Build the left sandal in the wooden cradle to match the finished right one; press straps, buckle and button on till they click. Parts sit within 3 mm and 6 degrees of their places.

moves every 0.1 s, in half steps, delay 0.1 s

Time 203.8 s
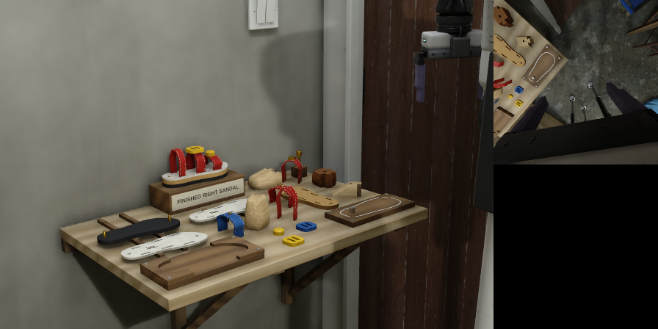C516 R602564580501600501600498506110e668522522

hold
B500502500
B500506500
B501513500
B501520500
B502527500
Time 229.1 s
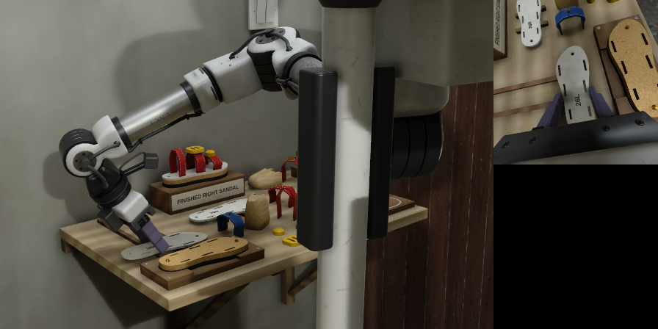C516 R459620543544584533561500420048e515537538

hold
R500492500499500501496
R500476500
R510456490
R527444473501498499500
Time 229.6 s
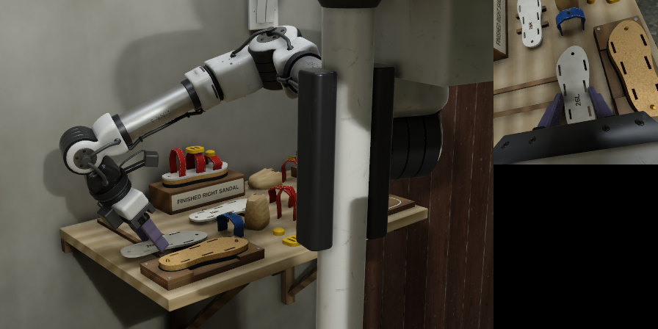C516 R459617543543584532561500420048e517534538

R545448454
R562468437
R569490430499498499500
R569500430
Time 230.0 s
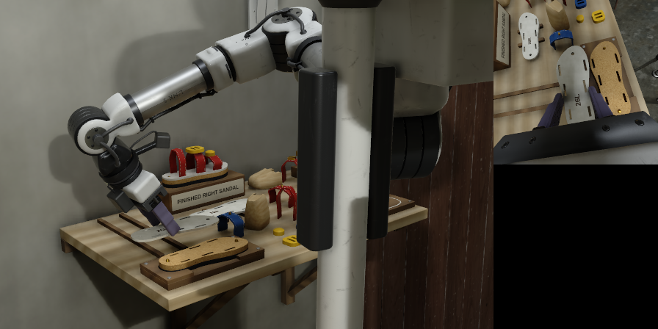C516 R468609533543584534562500421048e525527538

R552508447
R531518469500500500500e504484496
R513522487e487480490
R503514497e486474489
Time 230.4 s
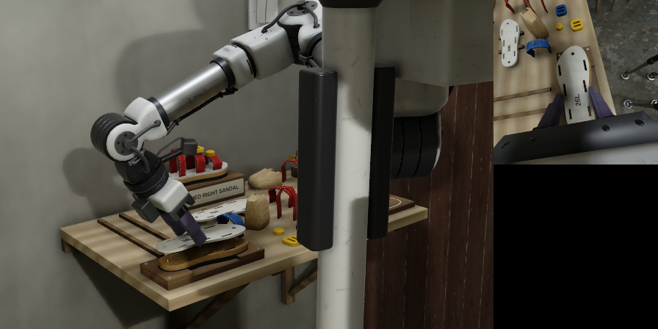C516 R478612524543584534563500422048e527524538

R500506500e487480490
R500502500e493486493
Re496492496
hold
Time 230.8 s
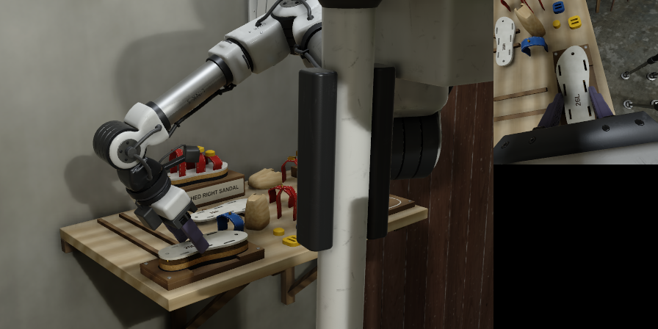C516 R478612524543584534562500422048e525521537

hold
R501504499
R501508499499498499500e493494496
R501510499e489486492
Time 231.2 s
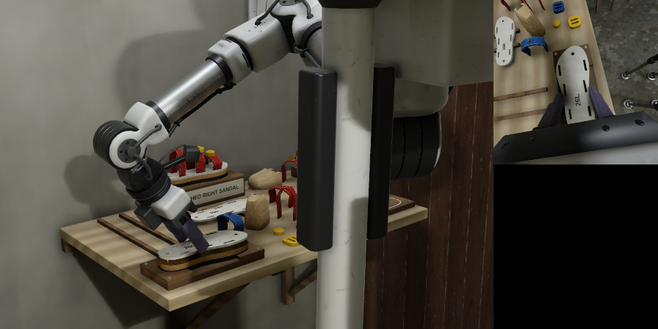C516 R478613524543584534562500422048e525521536

R500508500e486482489
R500506500e487484490
R500506500e489486492
R500506500e491492494
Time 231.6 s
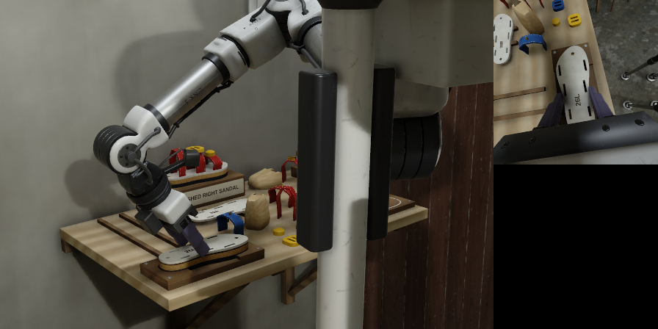C516 R478615524543584534563499422048e522517534

hold
R500502500500500500500
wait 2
R500502500500500500510
hold
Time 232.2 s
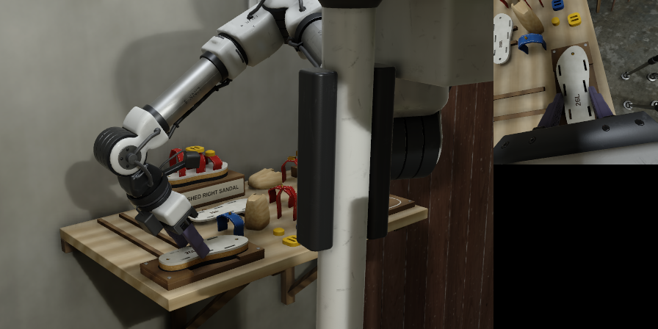C516 R478615524543584534563499422048e522517534

hold
R500502500
R500490500e509500503
R500470500e521504507
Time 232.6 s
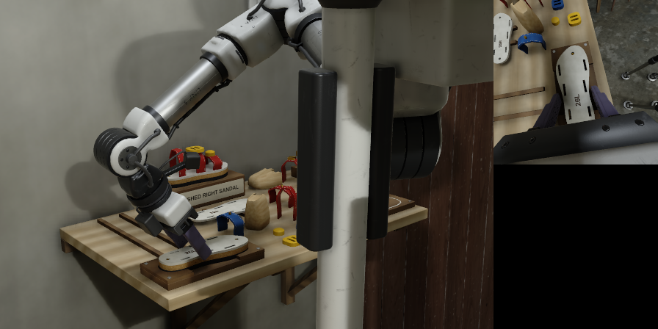C516 R478615524543584534563499422058e522517534

R500440500e537506511
R499412501e542496508
R497410503500490500500e537478497
R497434503500476500500
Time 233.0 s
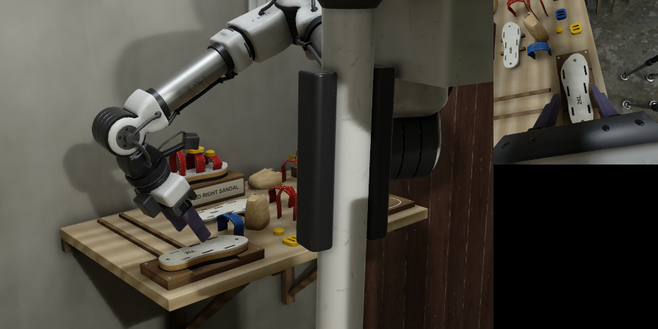C516 R478602524543584534563499423058e529516535

R497460503501464499500e524488498
R496474504501460499500e527510510
R496480504500458500500e528510508
R494482503500458500500e530494501
